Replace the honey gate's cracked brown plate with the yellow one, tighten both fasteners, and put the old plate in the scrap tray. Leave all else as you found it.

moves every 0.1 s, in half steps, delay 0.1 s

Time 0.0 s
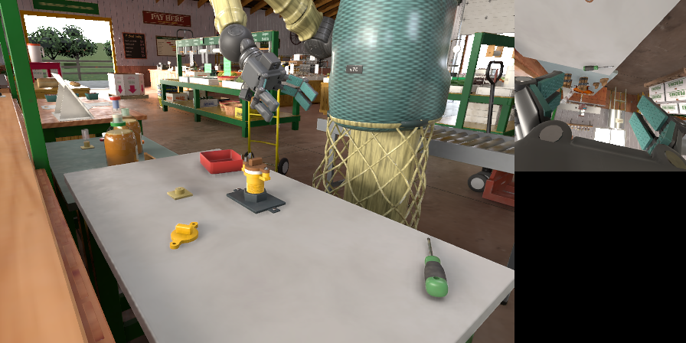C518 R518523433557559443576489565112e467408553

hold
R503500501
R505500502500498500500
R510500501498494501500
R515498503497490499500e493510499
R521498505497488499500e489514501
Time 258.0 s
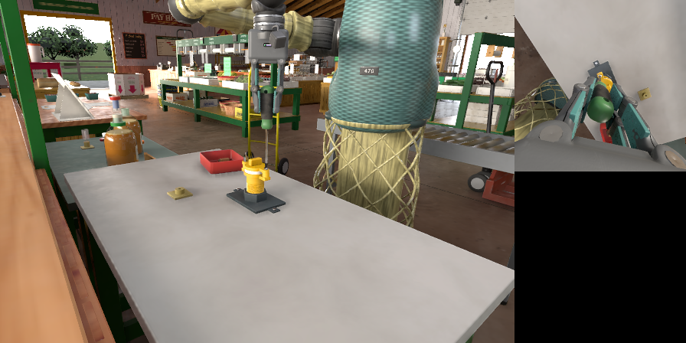C518 R504521434500600499400500508028e443457538

R502482499
R502474499
R500468500
R500468500
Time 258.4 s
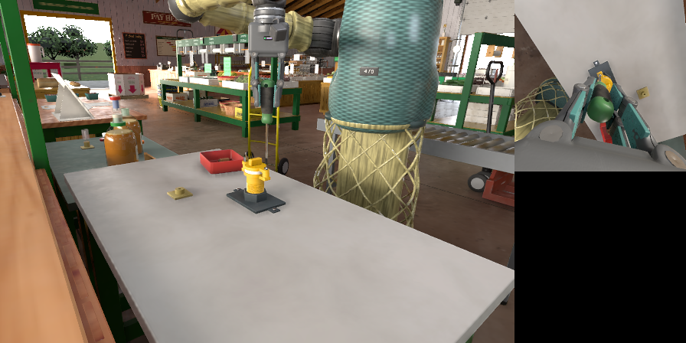C518 R504517434500600500400500509028e443456538

R500474500
R502486499e500498500
Re499506498
hold
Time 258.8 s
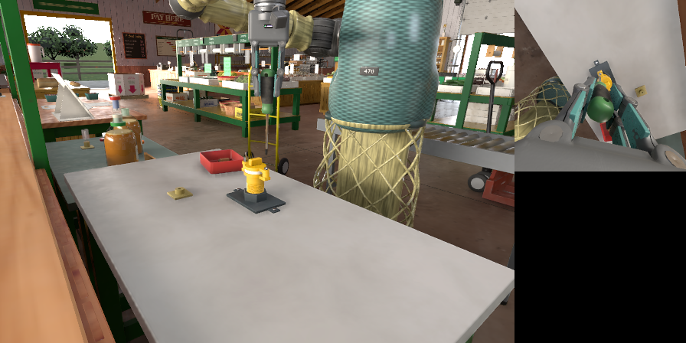C518 R504513434500600500400500509028e443454538

hold
R501498502 B500500501
B500500510
B500500525
R504500495 B500500542
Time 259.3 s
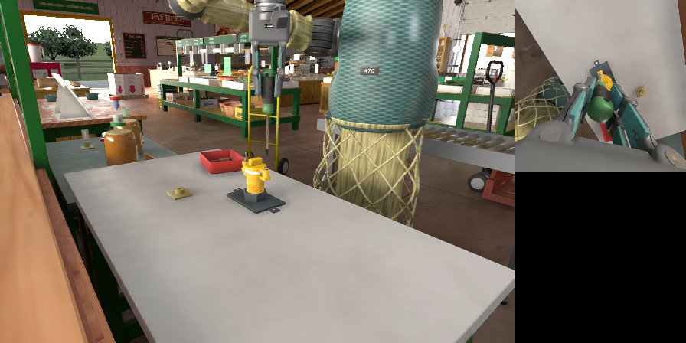C518 R505512433500600499400500508028e444454536

B500500555
R507500496 B500500564
B500500566
R503498501 B500500562
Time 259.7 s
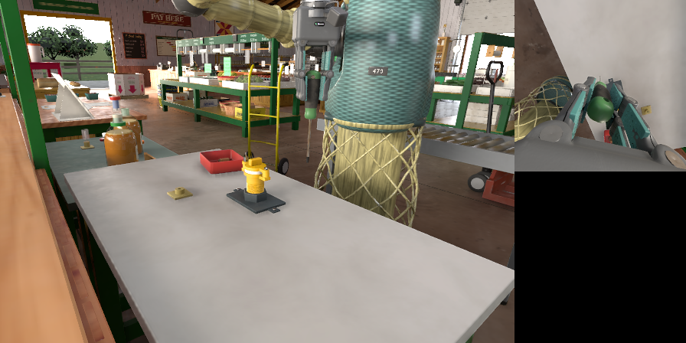C518 R530513417500600500400500492028e453454510

B500500552
B500500538
R497498504 B500500520
R495498503
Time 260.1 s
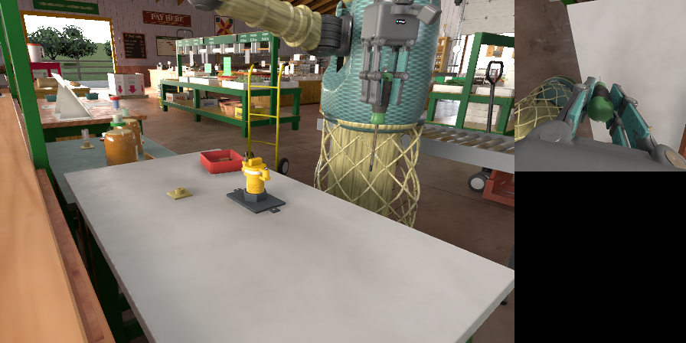C518 R557513405500600500403499477028e466454485

R495498503
hold
hold
hold
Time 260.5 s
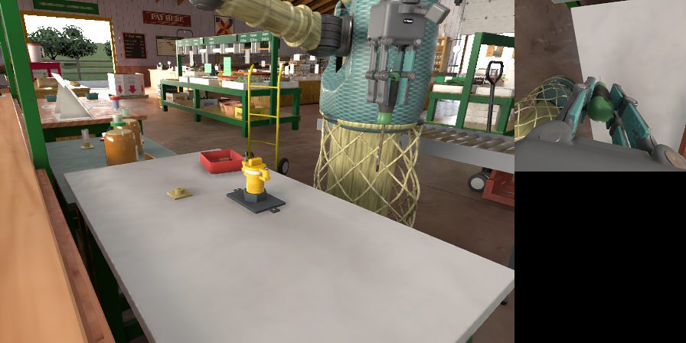C518 R558513405500600499403500476028e466454484

hold
hold
R500500500
hold
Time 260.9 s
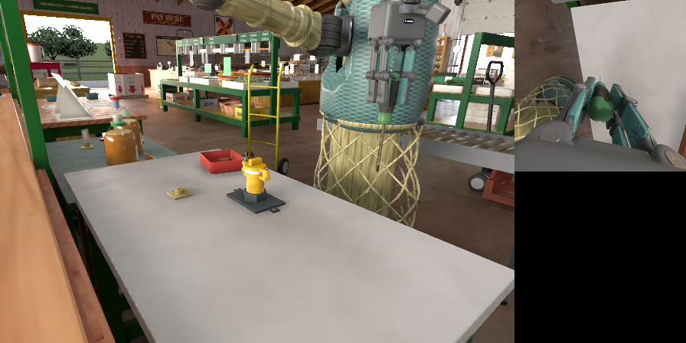C518 R558513405500600499403500476028e466454484

hold
R509506491505504502500
R520518478513512502500
R532534462521520505500
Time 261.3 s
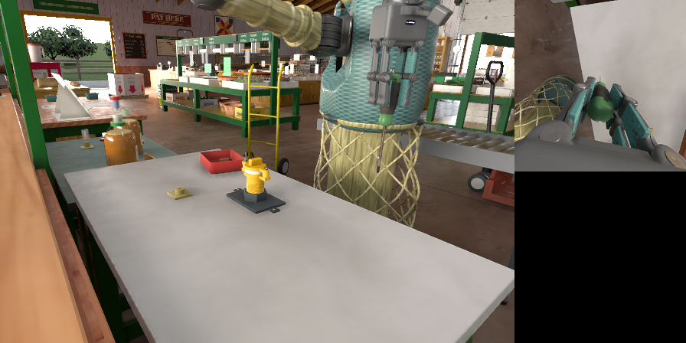C518 R559514404500600502402500478028e467454482

R537544450525526504500e569520435
R537552443530528504500e580536429
R535562440533532502500e587544430
R532568437536534499500e591552432
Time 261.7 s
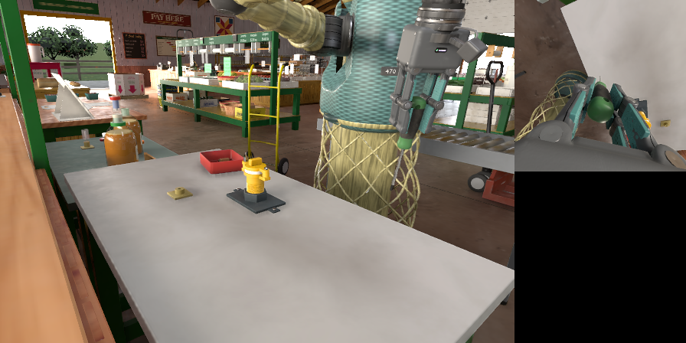C518 R566524393499597524400500497027e482458469

R528570439535534497500e587562441
R520570446532532496500e581562452
R514568454529530495500e570566462
R508560461524526494500
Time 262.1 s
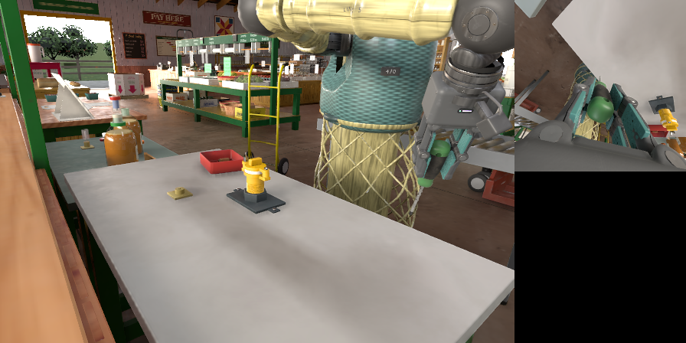C518 R571539380510587547403500522027e501471456

R506554469521522493500
R505544477517518493500
R504534482513514495508
R500528487504510498500
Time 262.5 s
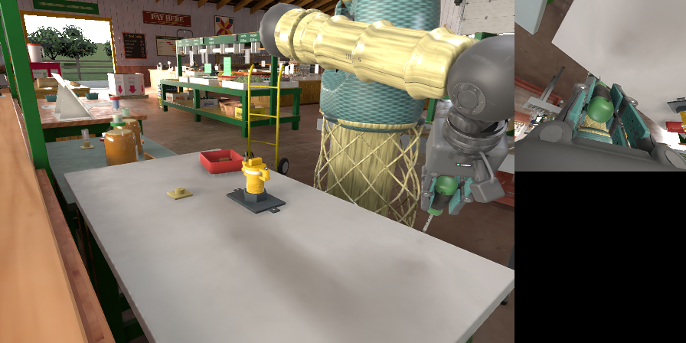C518 R573550373523578558407500537027e513483451

R498528488491504505500
R491528484481500508500e485504506
R491528480476500511500
R488534474473500513500
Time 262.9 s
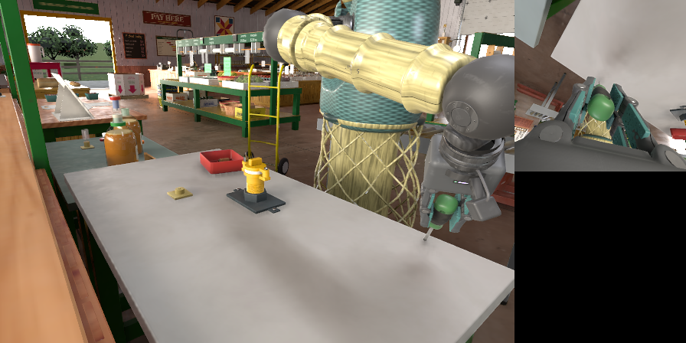C518 R572556370523583552408500540029e515486450

R489538472471500514500
R490544473466500514500
R489544476468500513504
R490540478468500513500
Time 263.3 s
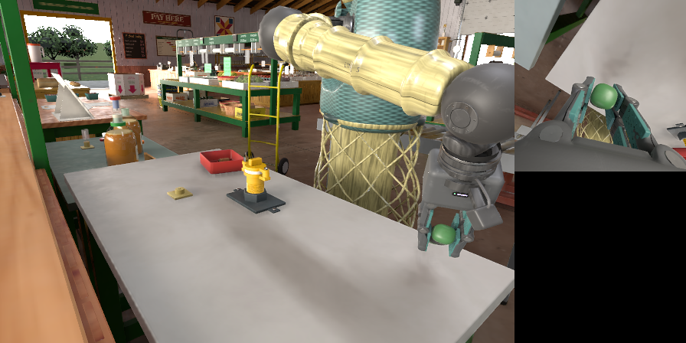C518 R570563364515592536408500540030e513485451

R491540480468500513500e472496511
R493538483468500513506e470500512
R495534487470500512500
R496526489475500509500
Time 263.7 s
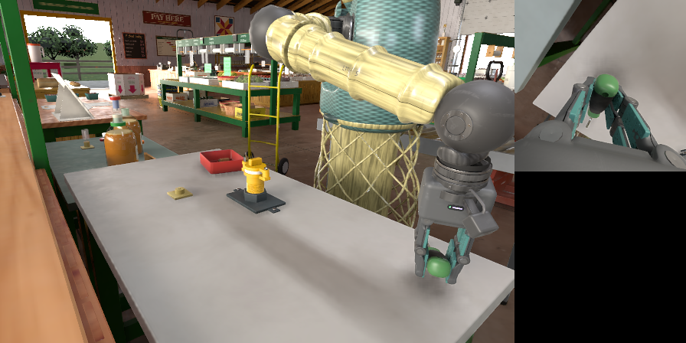C518 R568572360506599515408500540029e508484453

R499520494481500508500
R498516496488500507500
hold
hold
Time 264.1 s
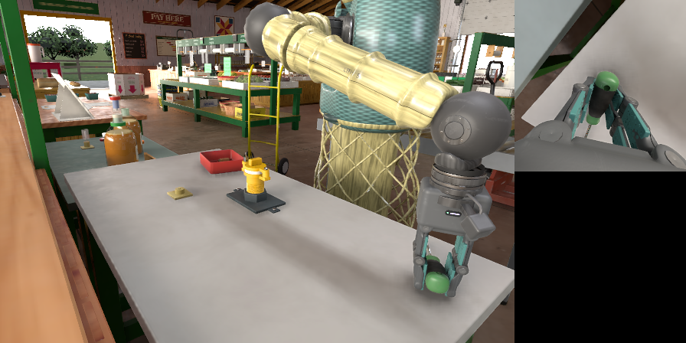C518 R567576359501600504408500540028e505482454

hold
hold
R500504500
R500508500
R500510500
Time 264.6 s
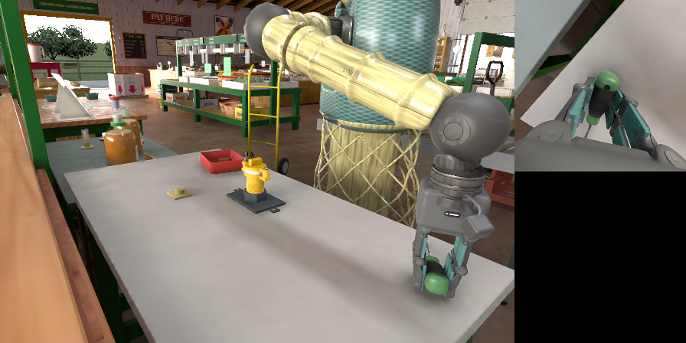C518 R567576359502600504408500540028e505483454

R500510500
R501510502
R501510502
R500498500500500500500
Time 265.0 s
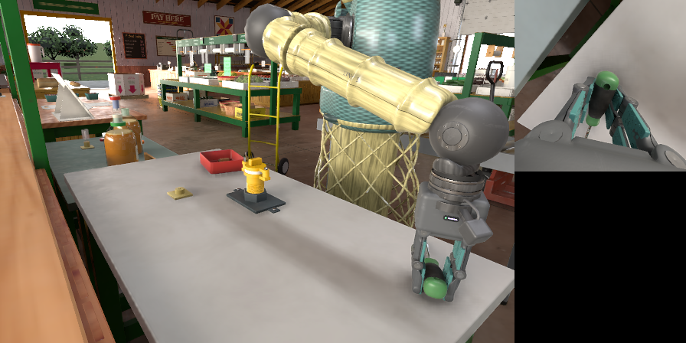C518 R567578359501600503408500540028e505483454

hold
hold
R503498501
hold
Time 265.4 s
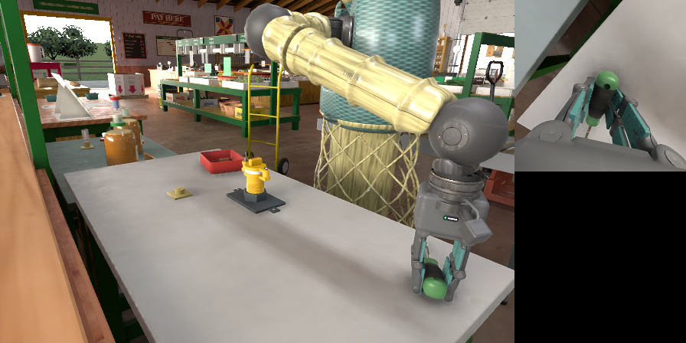C518 R567578359501600504408500540028e505483454

hold
hold
R501498502500500500516
hold
hold
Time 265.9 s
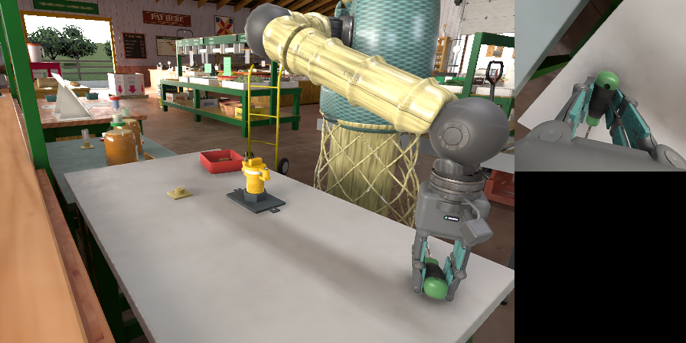C518 R567578359501600504408500540028e505483454

hold
hold
hold
R500480500
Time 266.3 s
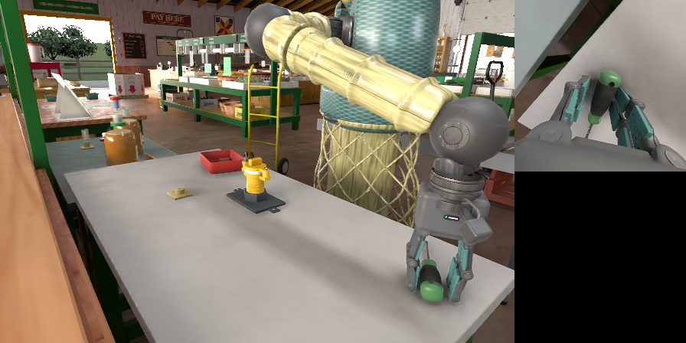C518 R567578359501600504408500540044e505483454

R500462500
R500452500
R501454502498500501503e488478507
R500450504493500499500e474478512
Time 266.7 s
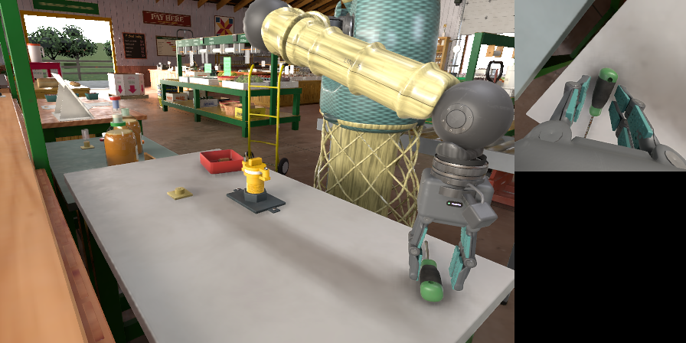C518 R567571359501600503408500540044e504478454

R500442509487500498513
R499428519477502499500
R499420528468502499510e430440543
R498410530462500498500e425442550
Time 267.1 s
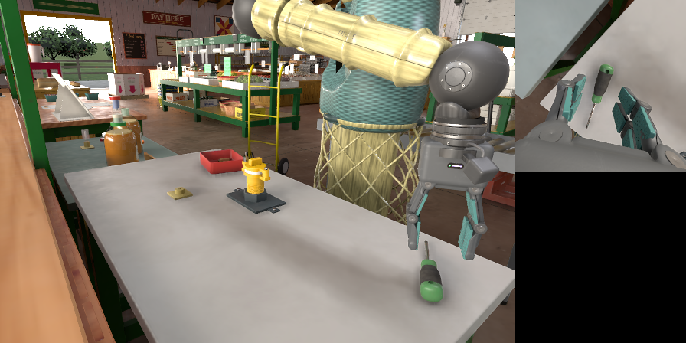C518 R567559361502600493409504541057e496470459

R498410530461500496508e432444551
R499418528465500499500e443452547
R502430524470498500504
R502442517477498499500
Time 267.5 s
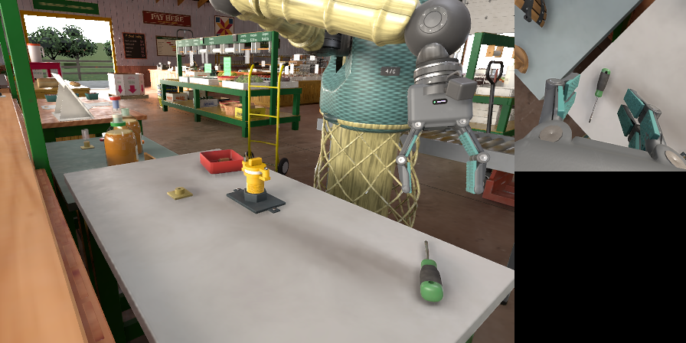C518 R566540368503594465409516538076e481458469

R500456513483498498500
R500476509491500500500
hold
R502500499500500500500
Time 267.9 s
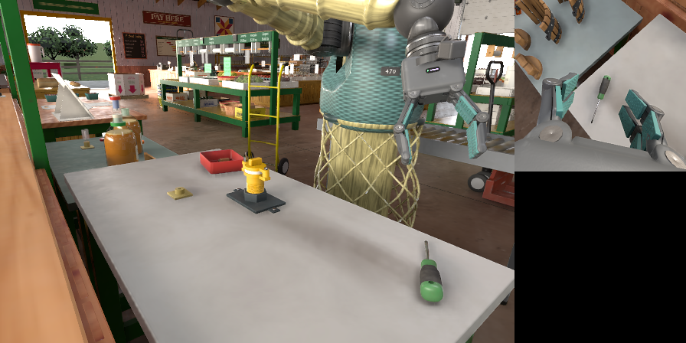C518 R566530371503588453409522534080e476452475

hold
hold
R500500500
hold
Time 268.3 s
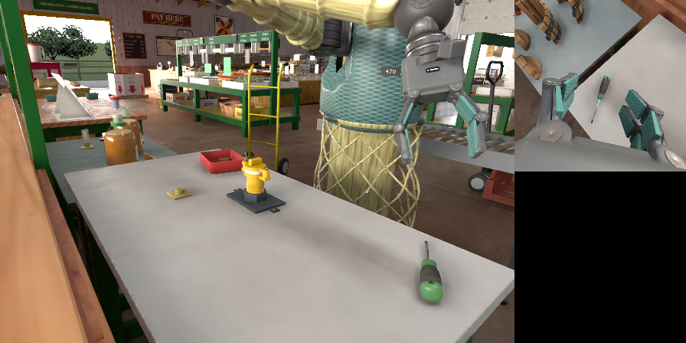C518 R566530371503588453409522534080e476452475

hold
hold
hold
hold
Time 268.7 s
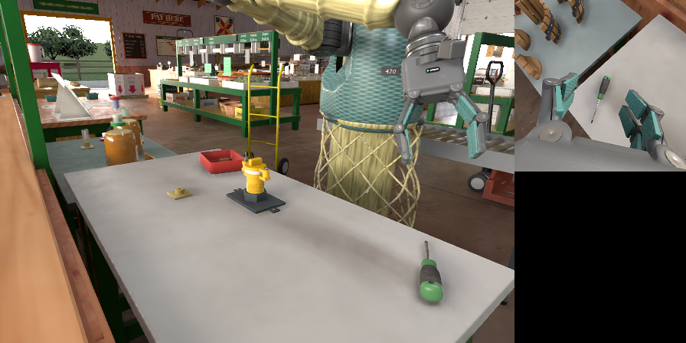C518 R567531371503588453409522534080e476453475

hold
hold
hold
hold
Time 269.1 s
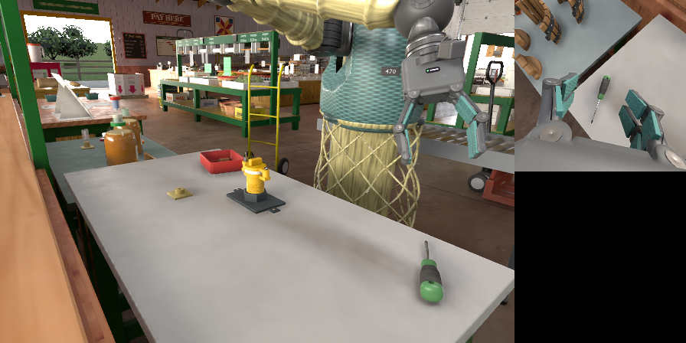C518 R567531371503588453409522534080e476453475

hold
hold
hold
hold
